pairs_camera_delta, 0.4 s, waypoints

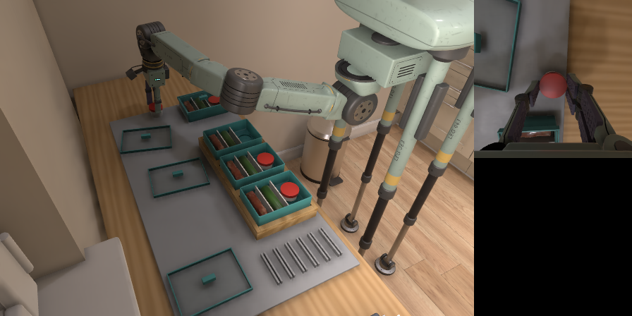R -280 -186 1186, -11 72 69, -43 -66 62, 46. Base. Camera 715, 0 -74 -67

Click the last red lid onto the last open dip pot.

position x=-2 y=+3 z=+3 rotation rx=-0.9 ry=+3.4 rz=-3.7 grip=-8 | base forward=+0 left=+0 turn_left=+0.0
